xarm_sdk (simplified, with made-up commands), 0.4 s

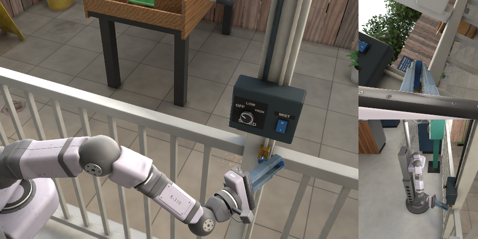R 418 -635 1062, 87 -47 14, 0 -29 -96, 16. Camera -334 -663 1838, 69 30 -66, 41 -91 1
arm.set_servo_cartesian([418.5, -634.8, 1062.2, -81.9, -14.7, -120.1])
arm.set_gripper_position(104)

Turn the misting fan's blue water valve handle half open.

arm.set_servo_cartesian([419.1, -627.4, 1077.4, -70.4, -31.1, -124.1])
arm.set_gripper_position(1)
